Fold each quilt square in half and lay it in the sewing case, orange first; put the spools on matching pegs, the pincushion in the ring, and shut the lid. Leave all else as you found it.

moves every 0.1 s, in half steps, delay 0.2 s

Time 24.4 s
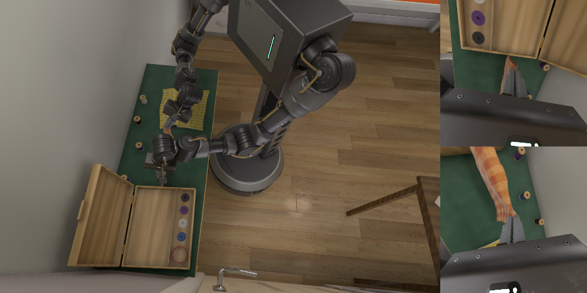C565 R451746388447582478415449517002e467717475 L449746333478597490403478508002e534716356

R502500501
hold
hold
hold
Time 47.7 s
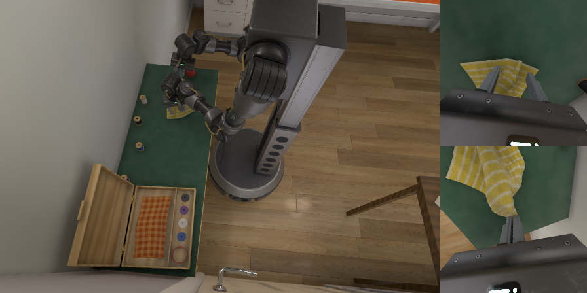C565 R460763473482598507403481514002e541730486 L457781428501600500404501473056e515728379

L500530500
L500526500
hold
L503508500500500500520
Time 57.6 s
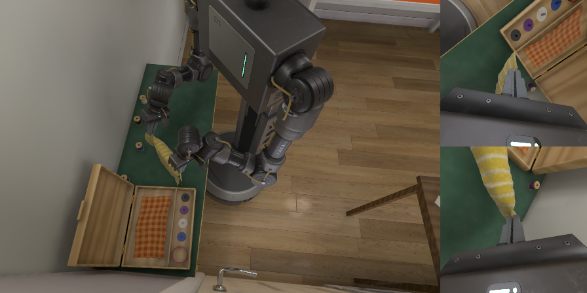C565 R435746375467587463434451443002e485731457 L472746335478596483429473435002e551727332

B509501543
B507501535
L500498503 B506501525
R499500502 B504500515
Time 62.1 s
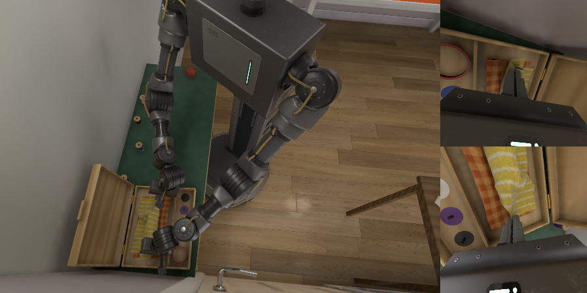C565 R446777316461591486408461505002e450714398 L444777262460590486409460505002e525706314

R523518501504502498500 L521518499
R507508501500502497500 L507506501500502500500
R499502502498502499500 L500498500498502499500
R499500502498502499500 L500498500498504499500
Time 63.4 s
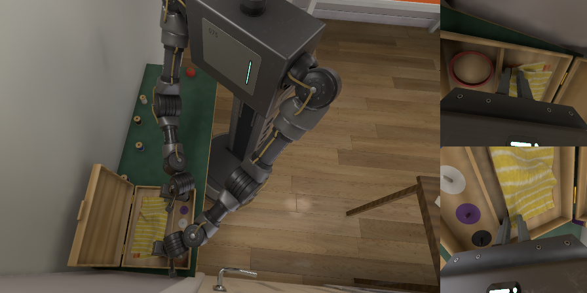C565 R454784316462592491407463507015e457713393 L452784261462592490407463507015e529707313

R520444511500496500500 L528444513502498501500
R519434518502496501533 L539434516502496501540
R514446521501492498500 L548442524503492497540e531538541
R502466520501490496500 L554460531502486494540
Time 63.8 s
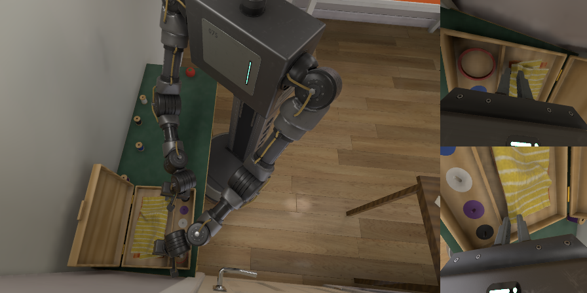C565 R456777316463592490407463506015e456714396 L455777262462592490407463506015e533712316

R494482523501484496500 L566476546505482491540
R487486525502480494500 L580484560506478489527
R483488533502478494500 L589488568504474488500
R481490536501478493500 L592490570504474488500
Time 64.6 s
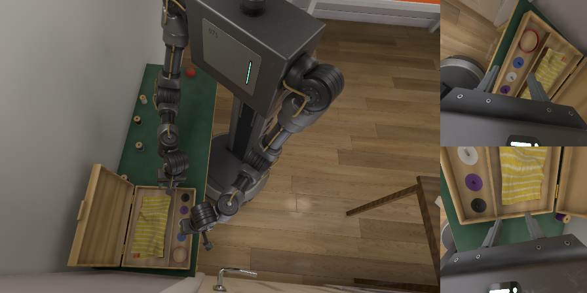C565 R454767327472595484406470484048e455722411 L484765281475596486406473480060e547727344

R479494535499480494500 L589490568506474489500e543508571
R481494533499482494500 L583490563506476489500e538504564
R484494526501486496500 L563492549505482491500e530502548
R489496517503490497500 L542496534502488494500e524502530
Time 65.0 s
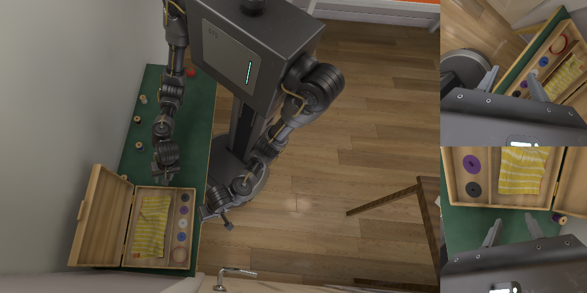C565 R450766334480596480408474470048e460726420 L503763295486598486409481463060e557730359

R495498506501494498500 L520500516
R499500502 L508502506501498498500
hold
hold
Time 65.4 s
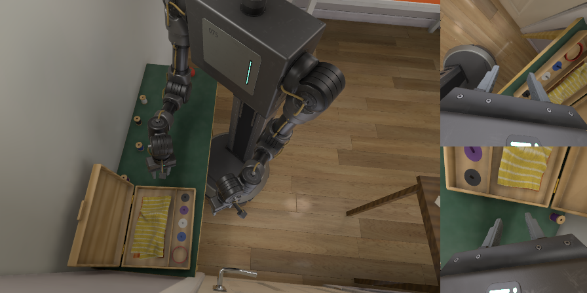C565 R447765338484597479410477463048e465728423 L513762302491599486413485454060e562730367

hold
B500500496
B500500486
B500500470
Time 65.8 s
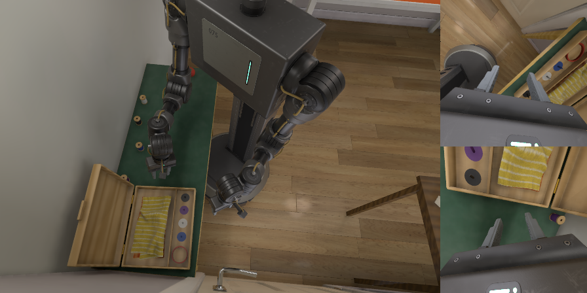C565 R447765338484596479410477463048e465728423 L513762302491599486412486454060e562730367

B500500455
R497500503 L496498502 B499500443
R497500503 B499500435
L499500502 B499500430
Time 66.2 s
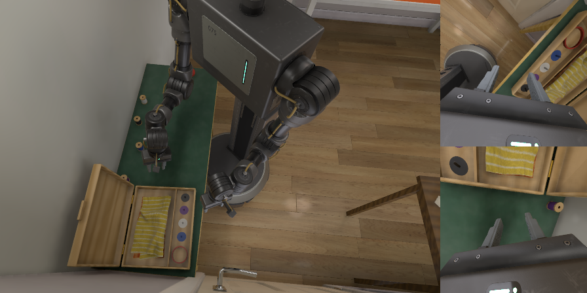C565 R440765347482596481407477472048e465728428 L501762305490599488408486463060e558730365

B500500428
R500500500 B500500431
B500500437
B499500445
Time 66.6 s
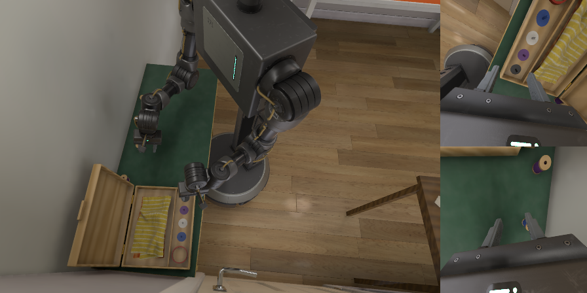C565 R428765369478596485403477492048e470728443 L479762315488599490403486483060e547730361

B499500458
B500500473
R503500497 B500500487
R501500496 L503500497
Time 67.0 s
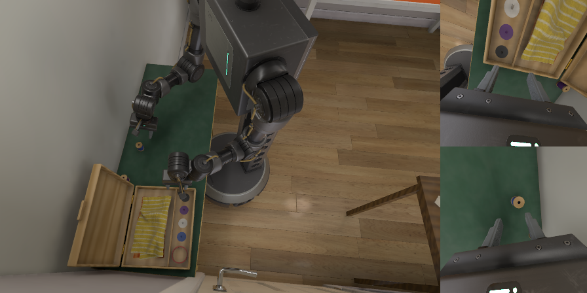C565 R423765387476596489403477506048e476728454 L465762325486599492401486497060e538730360

hold
hold
hold
hold
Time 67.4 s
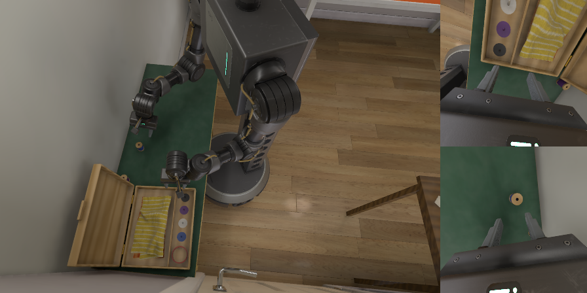C565 R422765387476596489403477508048e477728455 L464762326486599492401486499060e537730360

hold
hold
L491500482501496498460
L479500462503490497460
L464500440504484495460
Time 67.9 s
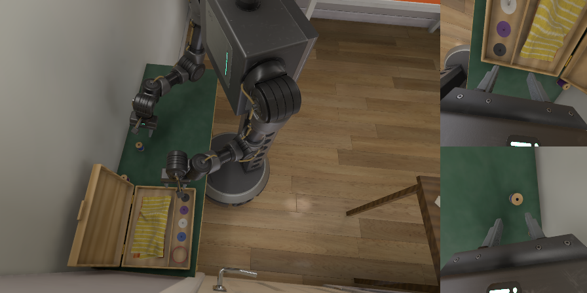C565 R422765387476596489403477508048e477728455 L464762326486599492401486499060e537730360

L455502422505482494460
L448504409505480494468
L448506406505478494500
L449508404504478495500
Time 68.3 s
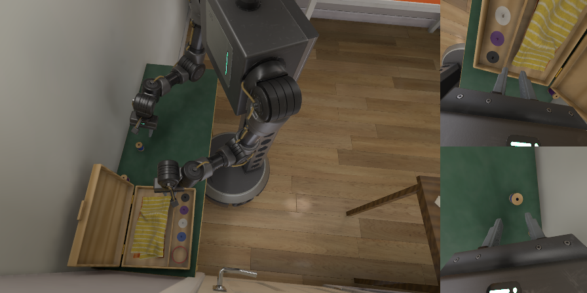C565 R422765387476596489403477508048e477728455 L458762315490599493401489489019e528730354

L450510403504480498500
L450510403503480500500
L453510402503480500500
L456510399502480501500
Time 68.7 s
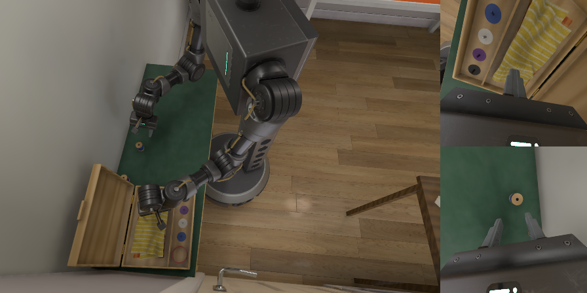C565 R422765387476596489403477508048e477728455 L448764296494600496403493475000e514726338

L459512402502482501500
L461528414500484503500
L465548433500488503500
L473566463
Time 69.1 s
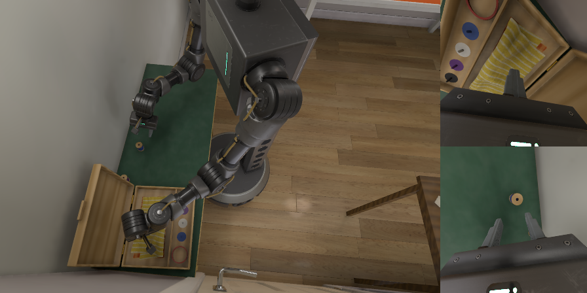C565 R422765387476596489403477508048e477728455 L439766276495600498408494462000e504719322

L480572486499498502500
L487562500
L494546501
L499532502
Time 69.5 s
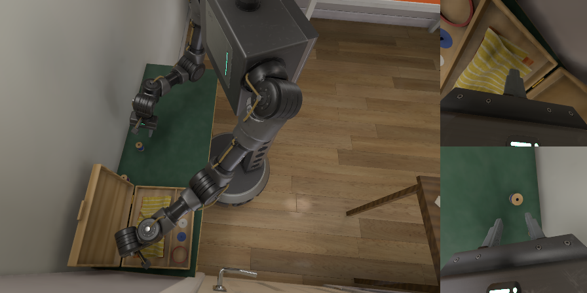C565 R422765387476596489403477508048e477728455 L433778267495600498410494456000e498712312

L502526501
L504516498
L508506494
L512500492
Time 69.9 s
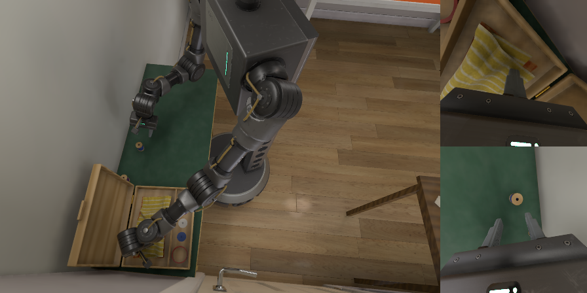C565 R422765387476596489403477508048e477728455 L432786267494600497410494456000e497710311

L512502492
L508502494
hold
hold
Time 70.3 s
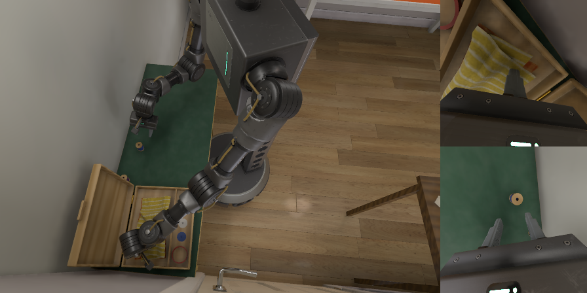C565 R422765387476596489403477508048e477728455 L434786266494600497410493456000e498711310

hold
L500486500500500500540
L501472498500502500540e507504498
L500470497500510500540
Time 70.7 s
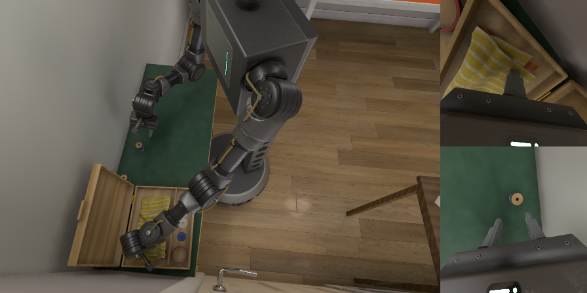C565 R422765387476596489403477508048e477728455 L434786265494600497410493456000e498711310

L500480497500520497540
L500486497500530497540
L500486497500536497540
L501486496500538497540
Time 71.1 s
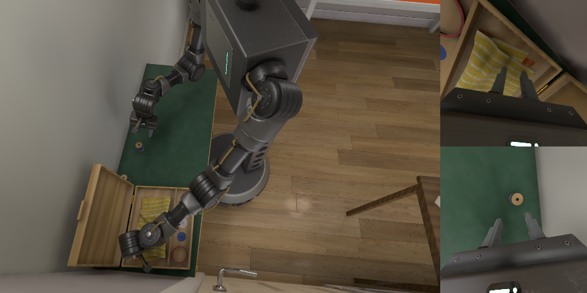C565 R422765387476596489403477508048e477728455 L434781265495600498407494465037e499711309

L499484494501538496540
L499484494501538496528
L498484496501538496500
L500486497500538497500
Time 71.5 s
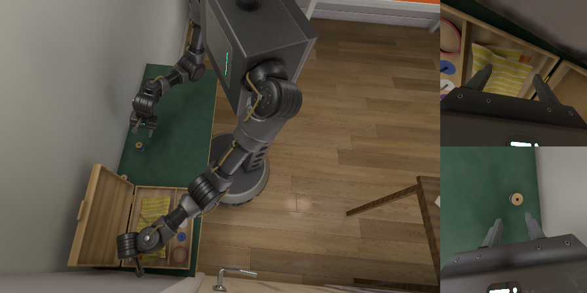C565 R422765387476596489403477508048e477728455 L434778264497600499401497490094e499709307

L501486496500538497500
L501486496501538498500
L499486494501534498500
L500488497501526498500
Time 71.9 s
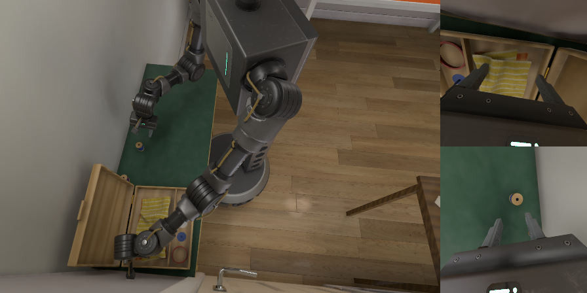C565 R422765387476596489403477508048e477728455 L434776263498600499401499517101e497707304

L500492497500518497500
hold
hold
L500500500500500500500
